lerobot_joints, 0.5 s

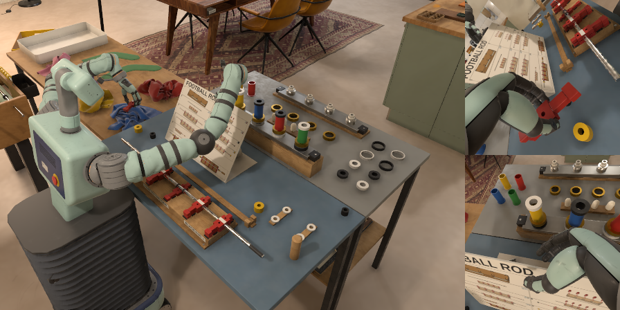R joints 94 43 -31 55 123 -117 102, 645 -132 259, -31 69 -65, 84 -12 -53, 36, tips 12 15 105, 18 64 106, 4 63 105. L joints 50 81 -15 121 136 -90 9, 422 231 154, -1 0 -100, -35 94 0, 28, tips 12 -19 104, 17 -59 105, 3 -59 105. Torso joints 193. Base. Camera -272 -1173 1089, 53 56 -64, 73 -69 0
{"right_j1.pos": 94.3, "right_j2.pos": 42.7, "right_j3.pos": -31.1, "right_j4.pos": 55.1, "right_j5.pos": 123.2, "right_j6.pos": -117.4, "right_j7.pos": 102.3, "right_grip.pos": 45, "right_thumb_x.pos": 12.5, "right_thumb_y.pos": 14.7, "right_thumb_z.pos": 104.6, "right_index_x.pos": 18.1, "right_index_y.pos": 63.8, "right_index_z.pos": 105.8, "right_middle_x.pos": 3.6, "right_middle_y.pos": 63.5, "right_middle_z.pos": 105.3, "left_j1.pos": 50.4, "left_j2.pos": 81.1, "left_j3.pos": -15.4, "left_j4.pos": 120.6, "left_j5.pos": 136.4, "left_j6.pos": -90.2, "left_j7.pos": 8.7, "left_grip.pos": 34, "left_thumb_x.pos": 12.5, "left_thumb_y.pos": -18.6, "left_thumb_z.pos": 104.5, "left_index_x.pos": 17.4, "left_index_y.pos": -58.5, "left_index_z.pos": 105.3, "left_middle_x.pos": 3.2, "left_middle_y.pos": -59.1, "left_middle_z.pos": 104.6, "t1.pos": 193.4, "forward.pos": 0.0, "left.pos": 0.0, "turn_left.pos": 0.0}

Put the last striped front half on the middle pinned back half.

{"right_j1.pos": 84.7, "right_j2.pos": 55.3, "right_j3.pos": -26.2, "right_j4.pos": 81.0, "right_j5.pos": 131.6, "right_j6.pos": -115.2, "right_j7.pos": 117.6, "right_grip.pos": 45, "right_thumb_x.pos": 12.5, "right_thumb_y.pos": 14.8, "right_thumb_z.pos": 104.6, "right_index_x.pos": 18.1, "right_index_y.pos": 63.8, "right_index_z.pos": 105.8, "right_middle_x.pos": 3.7, "right_middle_y.pos": 63.0, "right_middle_z.pos": 105.3, "left_j1.pos": 63.2, "left_j2.pos": 68.4, "left_j3.pos": -26.3, "left_j4.pos": 113.9, "left_j5.pos": 133.4, "left_j6.pos": -95.3, "left_j7.pos": 8.7, "left_grip.pos": 15, "left_thumb_x.pos": 13.4, "left_thumb_y.pos": -29.7, "left_thumb_z.pos": 102.2, "left_index_x.pos": 17.5, "left_index_y.pos": -51.3, "left_index_z.pos": 103.8, "left_middle_x.pos": 3.5, "left_middle_y.pos": -55.3, "left_middle_z.pos": 103.8, "t1.pos": 192.7, "forward.pos": 0.1, "left.pos": 0.1, "turn_left.pos": 0.0}
